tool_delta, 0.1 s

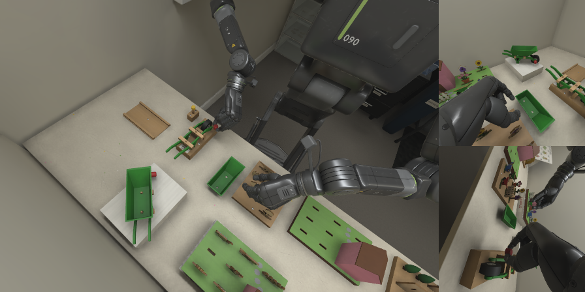R 72 586 400, -59 76 -27, 41 -1 -91, 4, tips 15 32 124, 16 57 125, 7 45 63, -10 42 56, -22 42 51. L 167 547 187, -34 83 44, 80 0 60, 13, tips 15 -27 124, 16 -67 126, 6 -43 75, -10 -40 66, -21 -39 60. Base. Camera 1457, 12 87 48, 99 -13 0

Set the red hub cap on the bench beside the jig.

R546526495491500490496t502512496i502490496m500500500r499500501l500500500 L500500500500500500500t500500500i500500500m500500500r500500500 B500500500
